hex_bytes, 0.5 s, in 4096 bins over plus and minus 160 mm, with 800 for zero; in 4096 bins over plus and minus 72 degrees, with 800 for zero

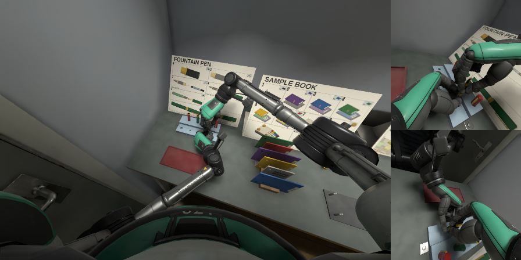R 67 482 384, 1 100 -1, -86 1 -50, 1, tips 16 39 124, 24 53 125, 6 57 126, -10 43 56, -22 41 51. L 64 524 381, 42 50 76, 88 -1 -48, 1, tips 15 -38 124, 23 -54 126, 6 -55 126, -10 -40 60, -21 -40 54. Base. Head 1 50. Camera 571, 0 80 60, 100 0 0

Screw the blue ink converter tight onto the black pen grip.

80F80F8027FD7FBE4CFFF80080E7F37F87E97FC8017F3800800800800800800800800800800800800800FFF8008008008008008008008008008017F37E17FA8037EE800800800800800
